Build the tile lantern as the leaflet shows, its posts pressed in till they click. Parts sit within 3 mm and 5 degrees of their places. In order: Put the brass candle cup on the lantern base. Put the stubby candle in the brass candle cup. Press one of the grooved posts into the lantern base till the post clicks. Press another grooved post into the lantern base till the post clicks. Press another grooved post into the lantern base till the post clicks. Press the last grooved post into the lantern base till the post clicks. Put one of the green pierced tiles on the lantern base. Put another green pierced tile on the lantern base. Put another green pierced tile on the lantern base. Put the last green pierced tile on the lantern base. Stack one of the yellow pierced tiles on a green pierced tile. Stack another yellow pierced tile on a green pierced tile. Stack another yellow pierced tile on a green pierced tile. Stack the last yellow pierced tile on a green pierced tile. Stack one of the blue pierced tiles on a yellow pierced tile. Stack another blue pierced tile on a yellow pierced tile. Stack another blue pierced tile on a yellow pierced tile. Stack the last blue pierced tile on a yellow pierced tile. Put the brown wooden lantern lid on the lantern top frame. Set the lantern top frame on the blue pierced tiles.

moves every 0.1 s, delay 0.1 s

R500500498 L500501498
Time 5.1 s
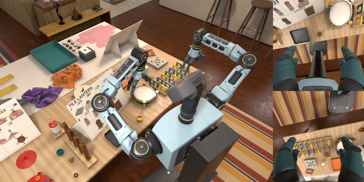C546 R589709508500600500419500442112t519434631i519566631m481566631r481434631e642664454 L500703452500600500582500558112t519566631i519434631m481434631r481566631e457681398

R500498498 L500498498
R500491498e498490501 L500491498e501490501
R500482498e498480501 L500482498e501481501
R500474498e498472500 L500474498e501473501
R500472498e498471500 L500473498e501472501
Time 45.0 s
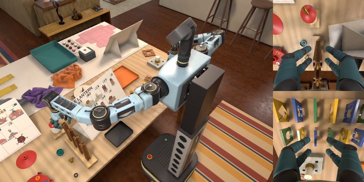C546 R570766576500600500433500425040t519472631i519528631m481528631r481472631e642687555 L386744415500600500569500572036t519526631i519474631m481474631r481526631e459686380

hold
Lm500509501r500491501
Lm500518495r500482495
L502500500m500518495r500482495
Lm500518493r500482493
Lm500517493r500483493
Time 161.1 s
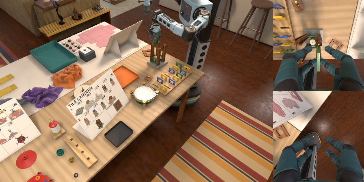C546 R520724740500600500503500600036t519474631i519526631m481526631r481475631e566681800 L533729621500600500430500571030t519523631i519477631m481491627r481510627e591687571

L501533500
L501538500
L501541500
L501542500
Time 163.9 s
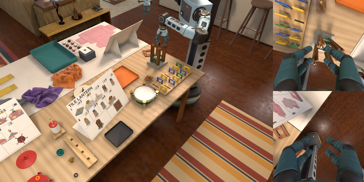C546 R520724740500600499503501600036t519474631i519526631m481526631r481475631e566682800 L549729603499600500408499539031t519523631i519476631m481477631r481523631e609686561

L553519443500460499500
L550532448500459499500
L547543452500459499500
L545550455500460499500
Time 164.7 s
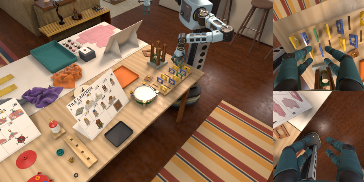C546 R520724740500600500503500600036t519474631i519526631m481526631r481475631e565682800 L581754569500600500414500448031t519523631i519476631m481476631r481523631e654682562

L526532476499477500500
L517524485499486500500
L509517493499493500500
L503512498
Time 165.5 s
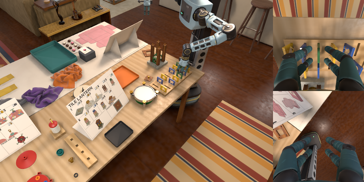C546 R520724740500600500503500600036t519474631i519526631m481526631r481475631e565682800 L590769560500600500431500428031t519523631i519476631m481476631r481523631e659680564

hold
L500500500
hold
hold
hold
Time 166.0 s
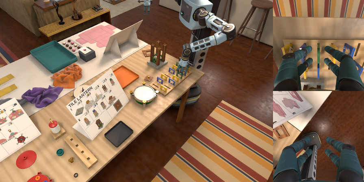C546 R520724740500600500503500600036t519474631i519526631m481526631r481475631e565682800 L590769560500600500431500428031t519523631i519476631m481476631r481523631e659680564

L501508501
L500516502500501500500
L500521502
L500520501
L500513500
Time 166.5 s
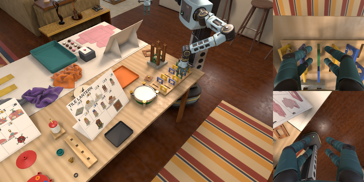C546 R520724740500600500503500600036t519474631i519526631m481526631r481475631e565682800 L590773561500600500431500428031t519523631i519476631m481476631r481523631e657681563

L501506500
hold
hold
hold
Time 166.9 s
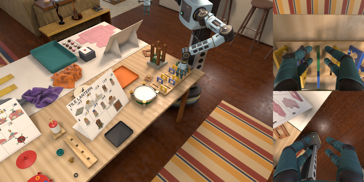C546 R520724740500600500503500600036t519474631i519526631m481526631r481475631e565682800 L590777561500600500430500428031t519523631i519476631m481476631r481523631e655682562

Lm500508500r500492500
Lm500517495r500483495
Lm500518494r500482494
Lm500517493r500483493
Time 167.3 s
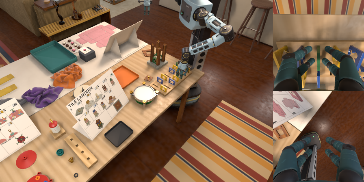C546 R520724740500600500503500600036t519474631i519526631m481526631r481475631e565682800 L590777561500600500430500428031t519523631i519476631m481486629r481514629e655682562

Lm500517491r500484491
Lr500484491
hold
hold
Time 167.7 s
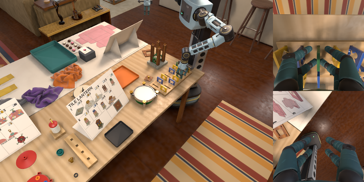C546 R520724740500600500503500600036t519474631i519526631m481526631r481475631e565682800 L590777561500600500430500428031t519523631i519476631m481490627r481509627e655682562

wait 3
L500499501
hold
hold
L501495501
L501491501
L501487501
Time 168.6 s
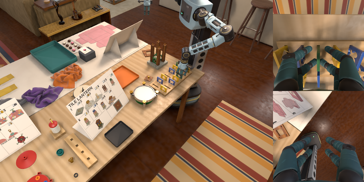C546 R520724740500600500503500600036t519474631i519526631m481526631r481475631e565682800 L589776561500600500430500428031t519523631i519476631m481490627r481509627e655682562

L501484500
L501477500
L499468502500501500500e513497505
L495455507500507500500e512498505
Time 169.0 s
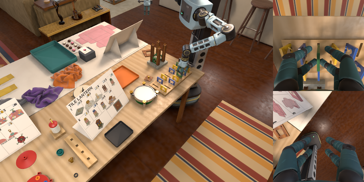C546 R520724740500600500503500600036t519474631i519526631m481526631r481475631e565682800 L590770561500600500430500428031t519523631i519476631m481490627r481509627e657681563

L488445515501515500500e507500503
L477443526501527500500
L468446535500537500500
L461450542500543500500
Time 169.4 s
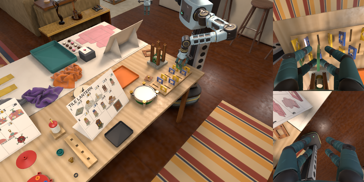C546 R520724740500600500503500600036t519474631i519526631m481526631r481475631e565681800 L584752566499600500417499444031t519523631i519476631m481490627r481509627e660680564

L459451544500546500500
L460451545501546499500
L460451545500547499500e438507489
Re500497499 L459452546500547500500e432502495
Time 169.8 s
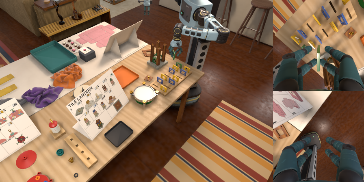C546 R520724740500600500503500600036t519474631i519526631m481526631r481475631e565682800 L570735581500600500400500494031t519523631i519476631m481490627r481509627e646684559

L459455546500546500500e429499499
L460464547501543500500e429498506
L462474546501539500500e434498511
L467484541501533500500e444498513
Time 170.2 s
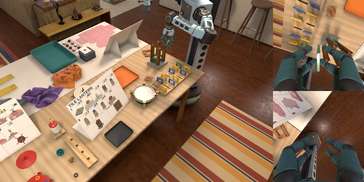C546 R520724740500600500503500600036t519474631i519526631m481526631r481475631e565681800 L556720596500600500411500546031t519523631i519476631m481490627r481509627e622684558

L474492534500526501500e456499514
L484500523500517501500e474501509
L492506513500509501500e486503505
L498508505e496503501
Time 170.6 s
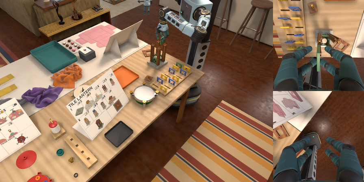C546 R519724740500600500503500600036t519474631i519526631m481526631r481475631e566681800 L546718607500600500429501570031t519523631i519476631m481490627r481509627e606684562

L500508501e500502500
L501506500
hold
L501502500
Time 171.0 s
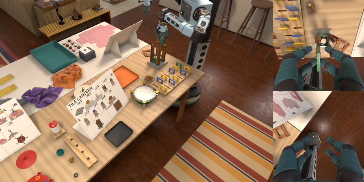C546 R520724740500600500503500600036t519474631i519526631m481526631r481475631e566681800 L546721608500600500430500571031t519523631i519476631m481490627r481509627e605684563

L501501500
hold
hold
hold
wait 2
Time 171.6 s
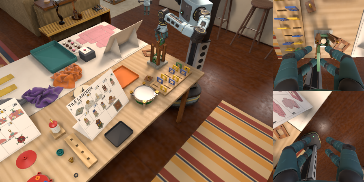C546 R520724740500600500503500600036t519474631i519526631m481526631r481475631e566681800 L546721608500600500430500571031t519523631i519476631m481490627r481509627e605685563

L502504498500501500500
L503509497
L503513497
L503514499
L502512500
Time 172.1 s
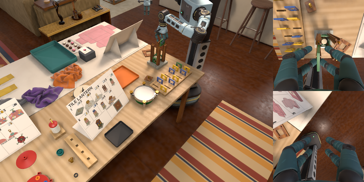C546 R520724740500600500503500600036t519474631i519526631m481526631r481475631e566681800 L546724607500600500430500572031t519523631i519476631m481490627r481509627e606685562

L502510500
hold
hold
L501500500
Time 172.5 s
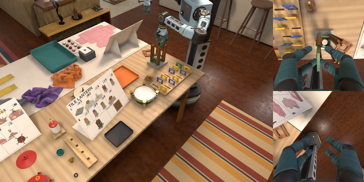C546 R520724740500600500503500600036t519474631i519526631m481526631r481475631e566681800 L547728607500600500430500572031t519523631i519476631m481490627r481509627e607687562

L501500500
hold
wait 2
L501507500
L501515500
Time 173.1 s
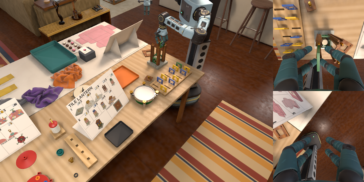C546 R520724740500600500503500600036t519474631i519526631m481526631r481475631e566681800 L546728607500600500430500572031t519523631i519476631m481490627r481509627e607687562

L501526501
L500532502
L500538501
L501541501
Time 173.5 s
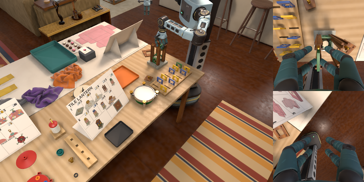C546 R520724740500600500503500600036t519474631i519526631m481526631r481475631e566681800 L546737607500600500430500572031t519523631i519476631m481490627r481509627e607689562

L501542500
L502540500
L501532500
L501522500
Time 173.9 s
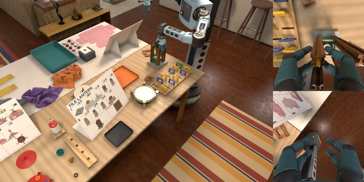C546 R520724740500600500503500600036t519474631i519526631m481526631r481475631e566681800 L546752607501600500430501572031t519523631i519476631m481490627r481509627e608694562

L501511500
hold
hold
hold
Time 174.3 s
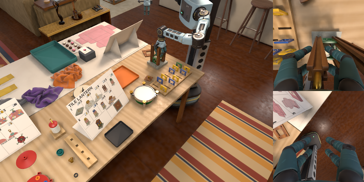C546 R520724740500600500503500600036t519474631i519526631m481526631r481475631e566681800 L546756607500600500430500572031t519523631i519476631m481490627r481509627e608696563

Lm500512494r500488494
Lm500504498r500496498
Lt500501500i500499500m500499500r500501500
L501498500m500498500r500502500
L501489500i500501500
L501477500i500501500
L501458500m500498500r500502500
L501443498501499500500m500493502r500507502
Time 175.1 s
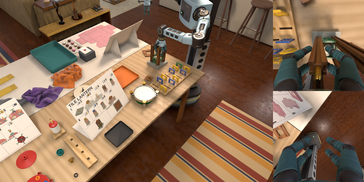C546 R520724740500600500503500600036t519474631i519526631m481526631r481475631e566681800 L546753607500600500430500572032t519524631i519476631m481488627r481511627e608695562

L502438488501495500500m500491503r500509503
L502443473500488500500t500499500m500491503r500509503
L503462452500478499500r500507502
L503482434500470499500m500496501
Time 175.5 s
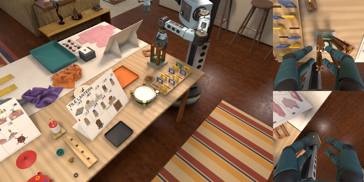C546 R520724740500600499503501600036t519474631i519526631m481526631r481475631e566681800 L546733604499600500426499568031t519524631i519477631m481481630r481519629e610689561

L504501423500464499500r500503501
L505513420500461500500
L505525423500460500500
L505534426499460500500
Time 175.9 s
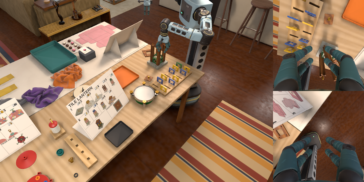C546 R520724740500600499503501600036t519474631i519526631m481526631r481475631e566681800 L547731580500600501406499534030t519523631i519477631m481477631r481523631e620687559

L505541429499460500500
L505543430498460500500e506502499
L506544430498460500500e498503500
L505543431498460500500e491506501
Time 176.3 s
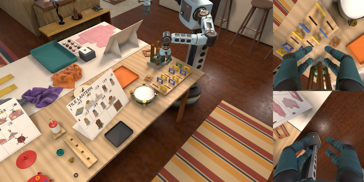C546 R520724740500600500503500600036t519474631i519526631m481526631r481475631e566681800 L549744555500600502401500487030t519523631i519477631m481477631r481524631e626689558

L506542434499462500500e487511503
L505539439498465500500
L505534449498471500500
L504528460498477500500
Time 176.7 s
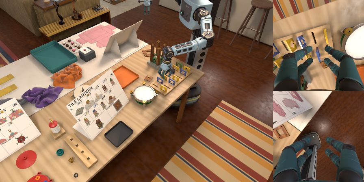C546 R520724740500600500503500600036t519474631i519526631m481526631r481475631e566681800 L551758532500600502417501445030t519523631i519477631m481477631r481524631e621692559

L503521475498485501500
L501516487498492501500
L501512496
L501509499
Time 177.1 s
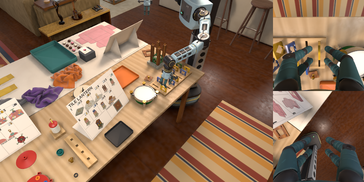C546 R520724740500600500503500600036t519474631i519526631m481526631r481475631e566681800 L552767521500600501430501428030t519523631i519477631m481477631r481524631e616695560

L501506500
L501504501
L500502501
L501501501
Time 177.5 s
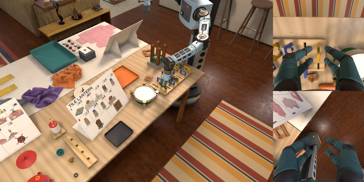C546 R520724740500600500503500600036t519474631i519526631m481526631r481475631e566681800 L552769521500600500431500428030t519523631i519477631m481477631r481524631e615696561

hold
hold
hold
L501508501
L501516501500501500500
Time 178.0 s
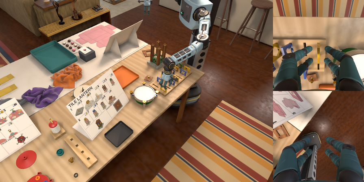C546 R520724740500600500503500600036t519474631i519526631m481526631r481475631e566681800 L552770521500600500431500428030t519523631i519477631m481477631r481524631e615696561

L501520501
L501518501
L501511501
L501505501
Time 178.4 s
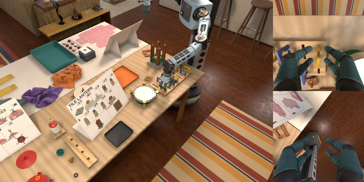C546 R520724740500600500503500600036t519474631i519526631m481526631r481475631e566681800 L552776521500600500430500428030t519523631i519477631m481477631r481524631e613699562

hold
hold
hold
Lm500510501r500490501
Lm500518494r500482494
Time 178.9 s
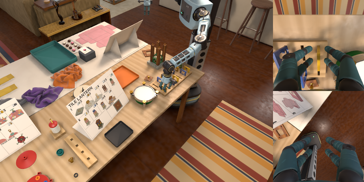C546 R520724740500600500503500600036t519474631i519526631m481526631r481475631e566681800 L552777521500600500430500428030t519523631i519477631m481477631r481523631e613699562

Lm500518494r500482494
Lm500517493r500482493
Lm500516491r500483491
Lm500516491
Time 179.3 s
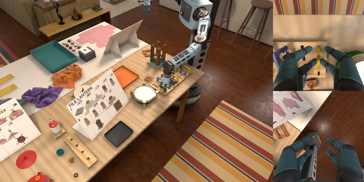C546 R520724740500600500503500600036t519474631i519526631m481526631r481475631e566681800 L552777521500600500430500428030t519523631i519477631m481490628r481510628e613699562

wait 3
L501495501
L501490501
L501486501
L501483501
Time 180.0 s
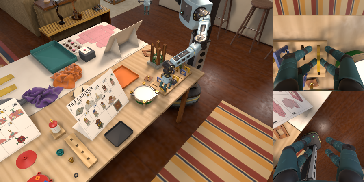C546 R520724740500600500503500600036t519474631i519526631m481526631r481475631e566681800 L552776521500600500430500428030t519523631i519477631m481491628r481509628e613699562

L501475501
L501465503
L501453514
L501445528
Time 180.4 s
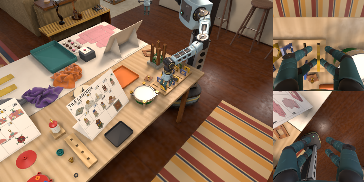C546 R520724740500600500503500600036t519474631i519526631m481526631r481475631e566681800 L552768521500600500430500428030t519523631i519477631m481491628r481509628e616696560

L502446546
L503451559
L503456567
L503458569501501499500
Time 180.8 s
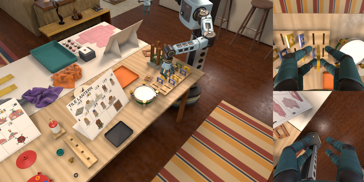C546 R520724740500600500503500600036t519474631i519526631m481526631r481475631e566681800 L552751534499600499430499428030t519523631i519477631m481491628r481509628e625690558

L503459570
L503459570
L503459570
L503460570
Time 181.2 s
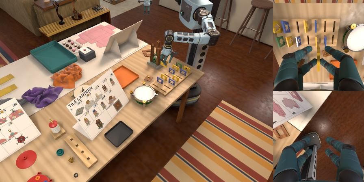C546 R520724740500600500503500600036t519474631i519526631m481526631r481475631e565681800 L552736558499600499430499429030t519523631i519477631m481491628r481509628e629687558

L503462571e478493501
L502466573501501499500e472494502
L503474575e465495505
L503483577e460497508
